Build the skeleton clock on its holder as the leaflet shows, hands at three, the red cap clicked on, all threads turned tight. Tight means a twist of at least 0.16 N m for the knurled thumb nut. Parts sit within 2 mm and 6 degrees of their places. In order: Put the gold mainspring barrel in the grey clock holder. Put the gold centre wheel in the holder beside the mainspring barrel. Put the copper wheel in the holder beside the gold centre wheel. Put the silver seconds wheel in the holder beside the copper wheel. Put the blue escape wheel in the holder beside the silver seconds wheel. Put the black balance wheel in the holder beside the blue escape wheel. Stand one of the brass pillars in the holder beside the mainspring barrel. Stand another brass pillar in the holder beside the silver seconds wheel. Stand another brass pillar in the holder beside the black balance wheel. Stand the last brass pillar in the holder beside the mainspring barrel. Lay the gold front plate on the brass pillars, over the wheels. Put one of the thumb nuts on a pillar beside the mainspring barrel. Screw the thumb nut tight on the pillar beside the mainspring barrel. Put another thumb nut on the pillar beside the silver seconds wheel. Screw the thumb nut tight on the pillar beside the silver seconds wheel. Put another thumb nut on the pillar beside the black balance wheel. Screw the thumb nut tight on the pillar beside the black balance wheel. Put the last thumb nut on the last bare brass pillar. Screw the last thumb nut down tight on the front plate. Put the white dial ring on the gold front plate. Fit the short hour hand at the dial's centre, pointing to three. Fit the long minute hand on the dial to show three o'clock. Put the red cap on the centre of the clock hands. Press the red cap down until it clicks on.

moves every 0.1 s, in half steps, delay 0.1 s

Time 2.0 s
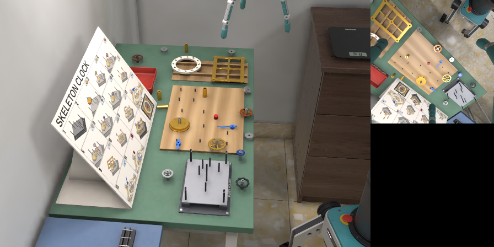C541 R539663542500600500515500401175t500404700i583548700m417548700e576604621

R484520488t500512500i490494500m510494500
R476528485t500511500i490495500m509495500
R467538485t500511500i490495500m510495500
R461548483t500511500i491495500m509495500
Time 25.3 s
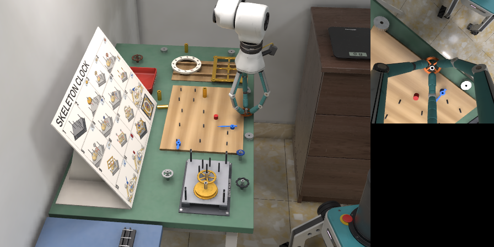C541 R539729533500600500506500400020t500484699i514508700m486508700e561622612

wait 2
Rt500504501i495497500m505497500
hold
Rt500504500m505497500
Rt500506500i495497500m505497500
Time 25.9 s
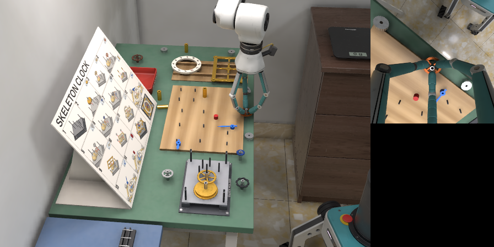C541 R539729533500600500506500400013t500487700i511506700m489506700e561622612

Rt500506500i495497500m505497500
Rt500505500i495497500m505497500
Rt500503498i495497497m505497497
Rt500507496i490494495m510494495
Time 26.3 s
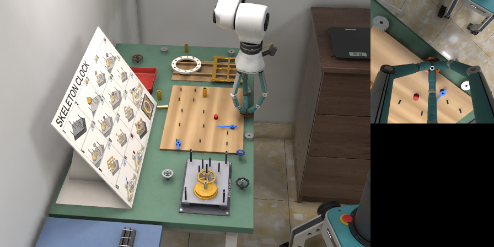C541 R539729533500600500506500400006t500491701i508505701m493504701e561622612

Rt500510495i487492493m513492493
Ri489493495
R502492497
R500480496m511492495
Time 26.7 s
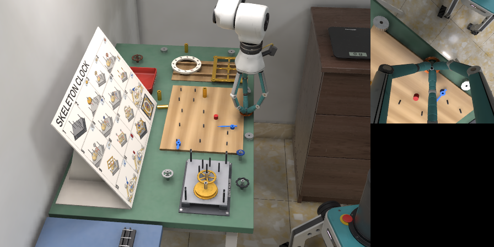C541 R539729533500600500506500400003t500491699i506504699m494504699e561622612

R494466482
R483456463
R465454434
R450458406
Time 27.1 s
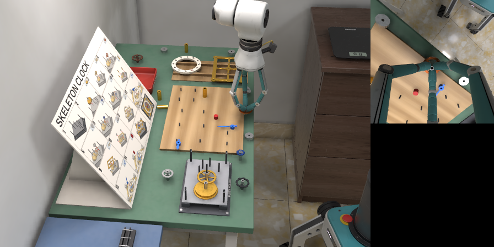C541 R538725531500600500506500400003t500491699i507504699m494504699e560621610

R437466384e442482392
R432472374
R428474369
R427472366
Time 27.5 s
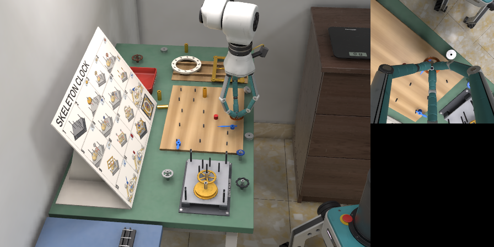C541 R529720515501600500506500400003t500491699i507504699m494504699e552617594

R429474367
R429476367
R430478370t500509497i490492495
R434476375
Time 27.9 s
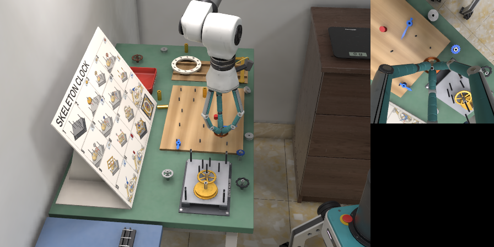C541 R516716493501600500506500400003t500491699i507504699m494504699e544618573

R443480390
R452484410
R465494434
R480506457
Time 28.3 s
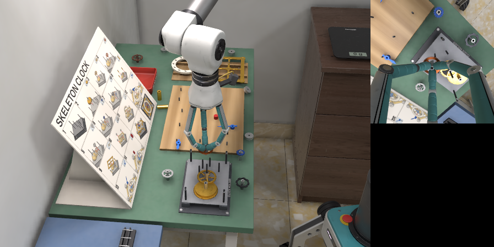C541 R506713474501600500506500400003t500491699i507504699m494504699e541621554

R489510477
Rm510491495
hold
hold
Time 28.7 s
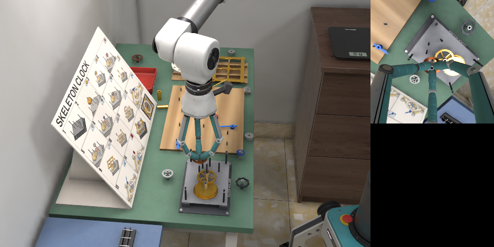C541 R503714469500600500506500400003t500491699i507504699m494504699e541623548

R504498498
hold
hold
R502500497501500503500
R503504495
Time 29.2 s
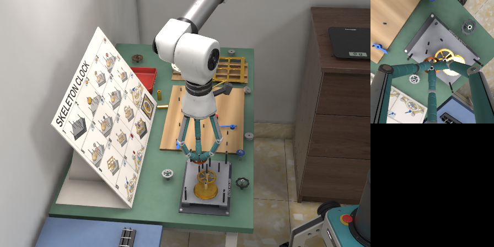C541 R503714469500600500506500400004t500491699i507504699m494503699e541623548

R505508496
R504512498
R503514499
R503516499i491491496
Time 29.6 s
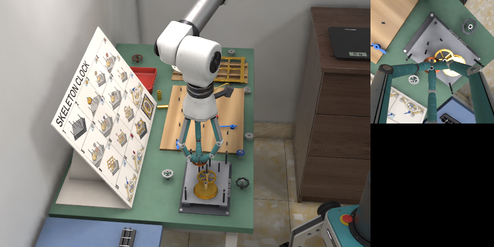C541 R503716468499600500506500400004t500491699i507504699m494503699e541624547

R503522499
R503528499
R503530499
R501526498
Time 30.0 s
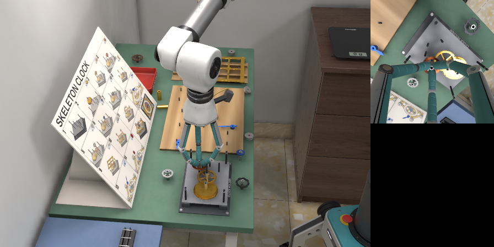C541 R503720469499600500506500400004t500491699i507503699m494503699e541626547

R501518498
hold
R503500499
Ri489492495
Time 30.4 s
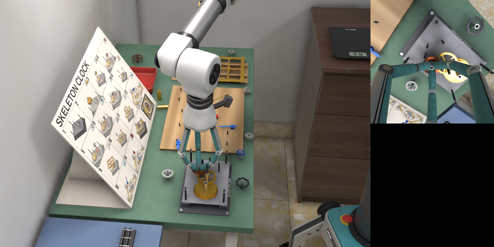C541 R503723469499600500506500400004t500491699i507503699m494503699e541628547

hold
hold
R503498499t500505499i495496498m505495498
R503500499t500499500i500499500m501500500
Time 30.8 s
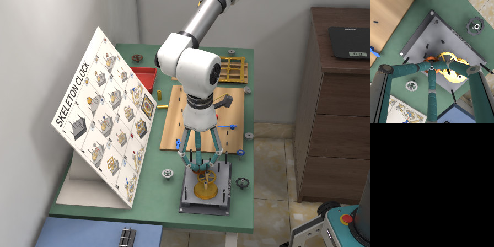C541 R503723469499600500506500400004t500491699i507503699m494503699e541628547

Ri501500500m499501500
R503496499t500499500i502501500m499501500
R504484498t500498500i502501500m498501500
R504468498t500497500i502501500m498501500
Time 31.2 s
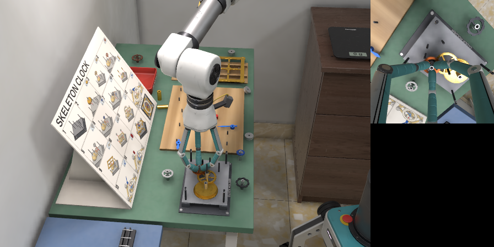C541 R503723469499600500506500400008t500489699i509504700m492505700e541628547

R502452497t500497500i503501500m497501500
R501442498i503502500m496502500
R503454499
R503472499
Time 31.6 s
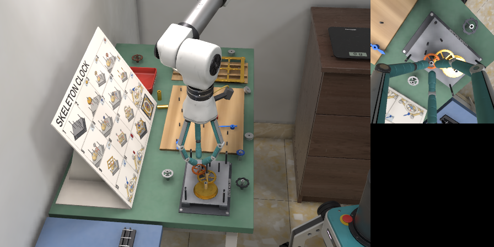C541 R503716468499600500506500400015t500485700i512506700m488506700e541625547

hold
Ri500501500
hold
hold
R489490498500504500500t500495500i505502500m496503500
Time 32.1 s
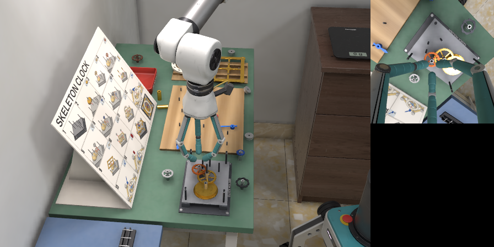C541 R503714469499600500506500400017t500485700i513507700m487507700e541623548

R474484500500506500500t500489500i509505500m491506500
R442492502500514500500t500489500i509505500m491506500
R419510506501518498500i506504500
R406534508501522498500
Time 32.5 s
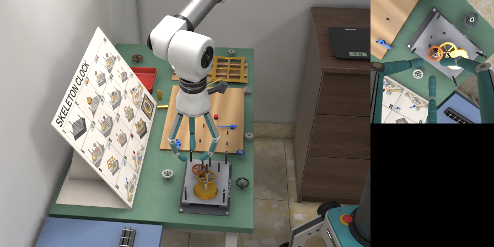C541 R497713469499600500502500400037t500474700i521512700m479513700e541623546

R409550507500520500500
R436556505500514500500
R463552503499508502500
R486536501
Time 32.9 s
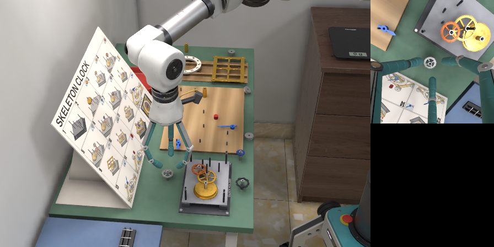C541 R484721470501600500491500400040t500473700i523513700m477513700e541633538

R494518501501502503500
hold
hold
hold
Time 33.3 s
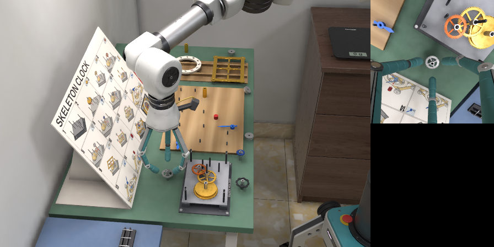C541 R482724470500600500490500400040t500473700i523513700m477513700e541636536

R506506499
R506514499
R504524500
R504528500
R503526499
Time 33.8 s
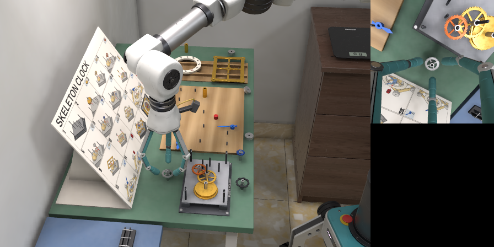C541 R482726470500600500490500400040t500473700i523513700m477513700e541637536

R504520500
R503512499
hold
hold
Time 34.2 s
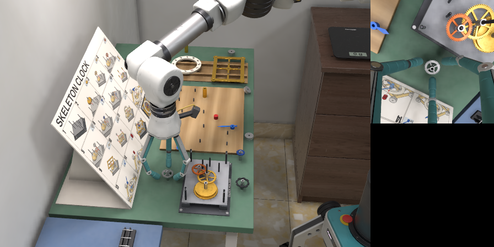C541 R482730471500600500490500400040t500473700i523513700m477513700e541639536

hold
Rt500503500i497498500m503498500
Rt500505500i495497500m505497500
Rt500505500
Rt500505500i495497500m505497500
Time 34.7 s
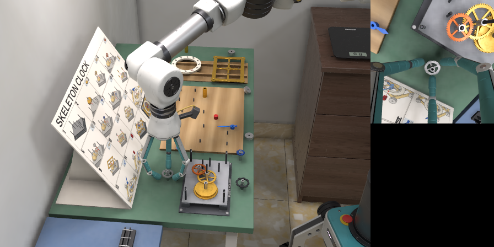C541 R482731471500600500490500400032t500477700i519511700m481511700e541640536

Rt500502499i497498499m504498499
Rt500502499i497498499m504498499
R503496499t500502500m503498499
R506488499500496500500i497499499
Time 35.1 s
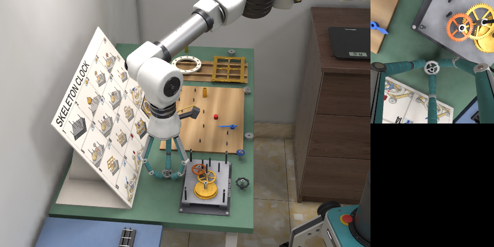C541 R482731471500600500490500400025t500480699i516509699m484509700e541640536

R507478500500492500500t500502500
R513468501500474500500
R522466502500456500500
R533466504500428500500
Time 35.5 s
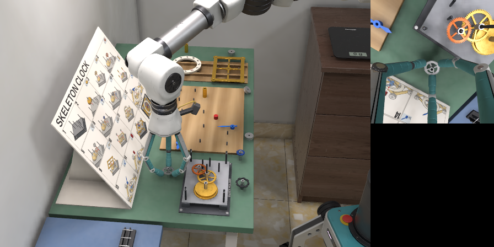C541 R483728471500600500498500400025t500481699i516509699m484509700e541638537

R544466506500408500500m503499499
R550466507500392500500
R554466507500384500500
R554466507501380498500
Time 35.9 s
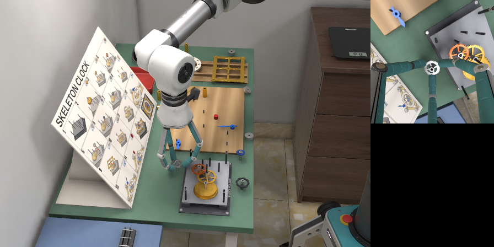C541 R490723472500600500547500412025t500481699i516509699m485509699e540633543

R554466507501378498500
R554466507501378498500e502474534
R552466506501382498500e503474530
R548470506500394500500e501484529
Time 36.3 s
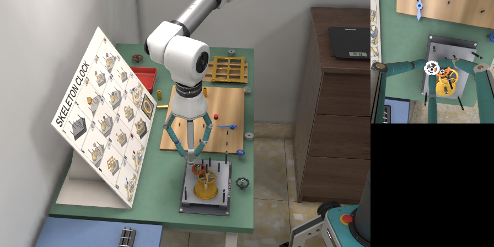C541 R498717473500600500592500462025t500481699i516509699m485509699e540629550

R542480505501410498500e501494522
R528492503501434498500i498498500
R521502501501456498500
R512506500
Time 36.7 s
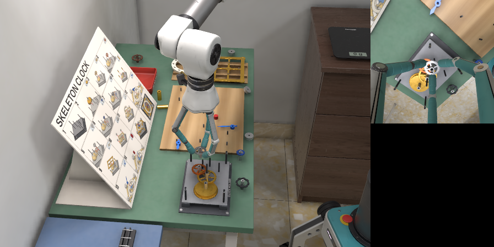C541 R504714474500600500600500510025t500481699i516509699m485509699e541626554

hold
hold
hold
R504500498501500503500
R506502499500500504500
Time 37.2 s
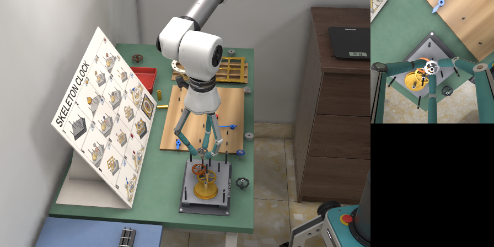C541 R505715474500600500599500516025t500481699i516509700m485509699e540627554

R506506499
R504510500
R503514499
R503518499
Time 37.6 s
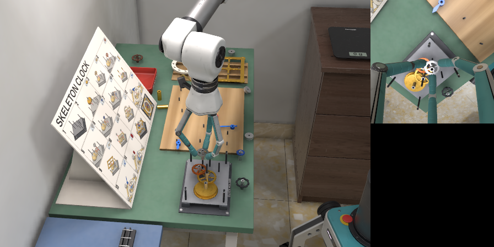C541 R505717474499600500599501516025t500481699i516509700m485509699e540627555

R501522498
R503528499502500501500
R503530499
R504528498
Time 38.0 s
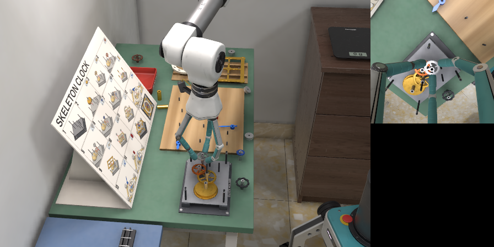C541 R505720474498600500599502516025t500481699i516509700m485509699e540629554

R502518497
hold
R501500498
Ri497499499
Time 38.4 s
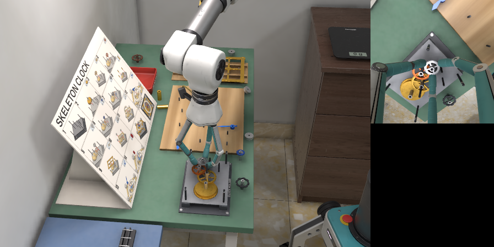C541 R505724474498600501599502516025t500481699i516509700m485509699e540631554

hold
hold
R503498499t500501500i498499500m501499500
R503500499t500499500i501500500m501500500
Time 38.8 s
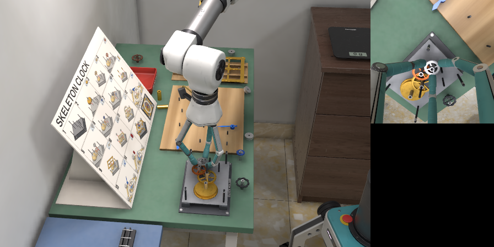C541 R505724474498600501599502516025t500481699i516509700m485509699e540631554

Rm499501500
R503496499t500498500i502501500m499501500
R501486498t500498500i502501500m498501500
R504474500500502500500t500496500i504502500m496502500
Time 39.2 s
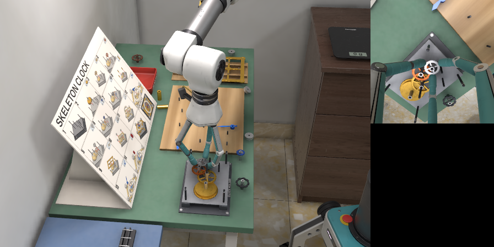C541 R505724474498600501599502516028t500479700i518510700m484510700e540631554

R516464505500510500500i503502500m496502500
R534458514500522500500
R562458529498542499500
R587464542498560499500m499500500
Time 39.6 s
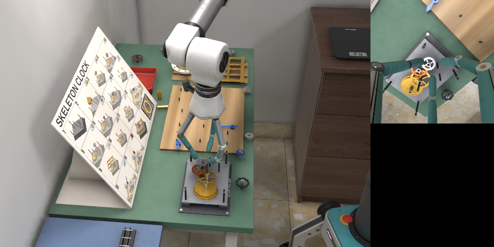C541 R508719476498600501600502509036t500476700i521512700m480512700e540628556

R601474550498570499500
R602488551499572497500e515466568
R587512542499562497500
R567536532499548497500
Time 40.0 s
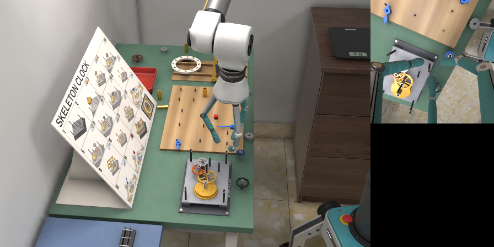C541 R523715484498600500596501472036t500476700i521512700m479512700e542622567

R542550519499530497500
R523550509
R511534502501506498500
hold
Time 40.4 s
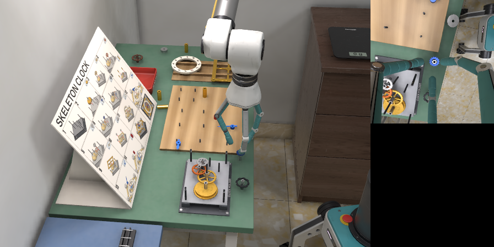C541 R530723487500600500590500456036t500476700i521512700m479512700e543622571

hold
hold
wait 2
R504510500t500502500i498499500m502499500
R505522503t500504499i494496498m506496498
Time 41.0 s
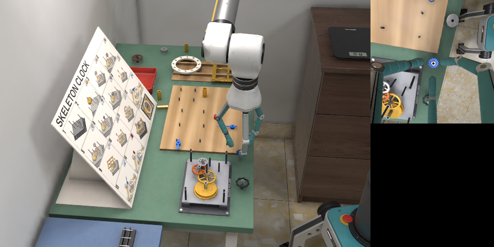C541 R530724487500600500589500455036t500476700i521512700m479512700e542623570

R505530503t500502500i499499500m501499500
R504528500
hold
Ri501501500
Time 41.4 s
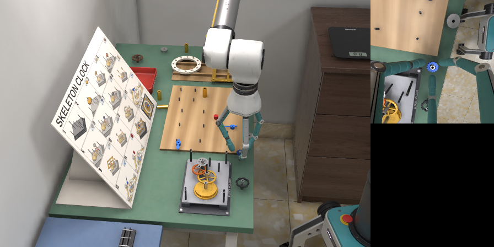C541 R531729488500600500589500455031t500478699i519511700m481511700e542626570

R503500499
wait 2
Rt500505500i495497500m505497500
hold
Rt500505500
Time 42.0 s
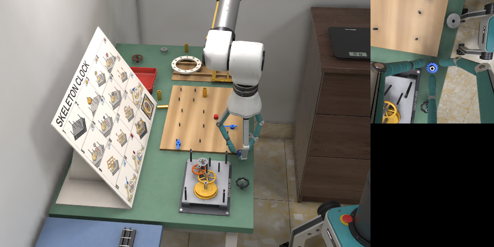C541 R531730488500600500589500455027t500481699i517510700m483510700e542626570

Rt500501500
Rt500502499i497498499m503498499
Rt500502500i498499500m502499500
Ri497499499m503499499
Rt500501500
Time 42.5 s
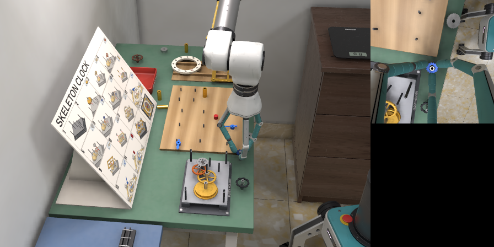C541 R531730488500600500589500455018t500484699i513507699m487508699e542626570

R501492498t500502499i497499499m503498499
R501480498i498499500
R499458497500492500500m502499500
R498436496500476500500i498498500
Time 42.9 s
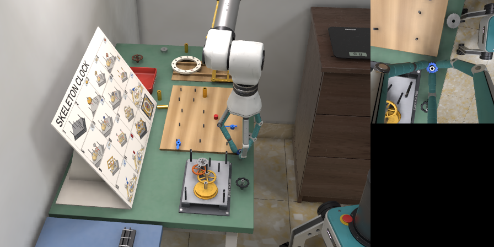C541 R531729488500600500589500455017t500485699i513508699m487507699e542626570

R494424494500452500500t500501500i498498499
R489424491500428500500
R484436488500406500500
R481448486500390500500
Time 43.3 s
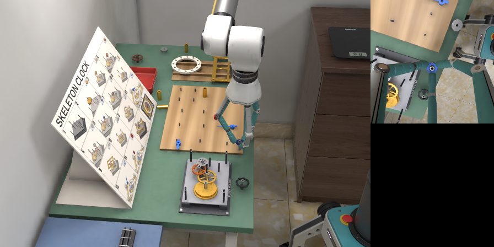C541 R530718487500600500597500475017t500485699i513507699m487508700e543622572

R481462486500380500500e498502492
R481474486500376500500m502498499e497502489
R481482486500374500500
R479486485500374500500
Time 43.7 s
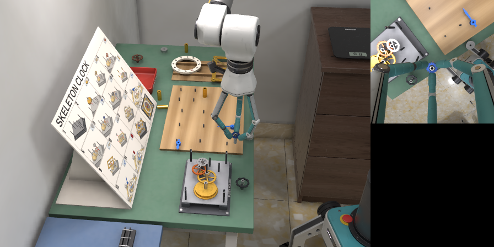C541 R526711485500600500592500538017t500485699i513507699m487507700e543621571

R479490485500374500500m502499499
R478494486500374500500
R479498485499374502500
R481502486499374502500
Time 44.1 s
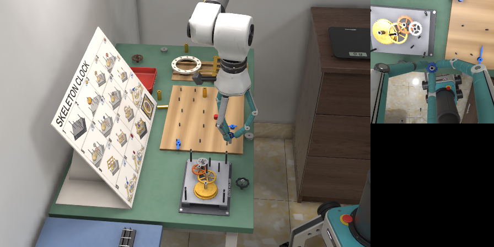C541 R522710483501600500545500589017t500485699i513507699m487507699e542623568

R481502486499374502500e495518485
R481502486500374500500e496512483
R478502486500376500500
R478502486500376500500
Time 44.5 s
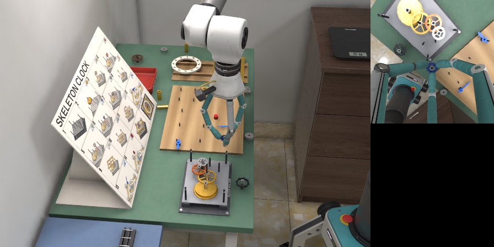C541 R519710481500600500476500597017t500485699i513507699m487507699e541626566

R478502486499374502500
R481502486499374502500
R481504486500374500500
R481504486500376500500
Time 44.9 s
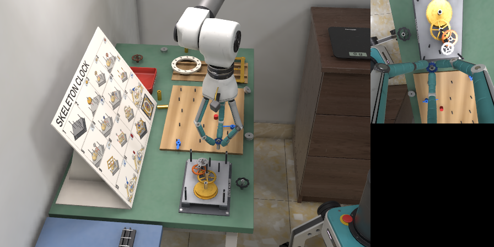C541 R515711479500600500419500559017t500485699i513507699m487507699e541629564

R481506486500382500500
R484506488500396500500
R487510490502416501500
R491512492501440503500
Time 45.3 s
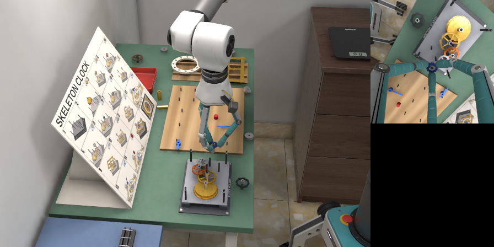C541 R511712477501600500400501496017t500485699i513507699m487507699e540632561

R496512495499464502500
R499508497500482500500
hold
hold
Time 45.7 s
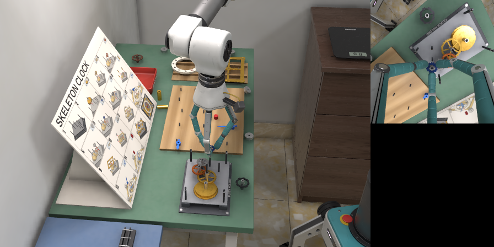C541 R510714476500600500405500469017t500485699i513507699m487507699e540633560

hold
hold
R501500498499500497500
R499502497
R499506497500500496500
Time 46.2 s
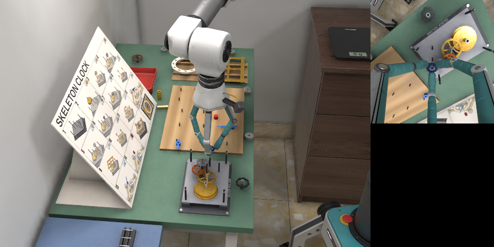C541 R510715476501600500405501469017t500485699i513507699m487507699e540633559

R502508497
R504510498
R504514498
R503522499
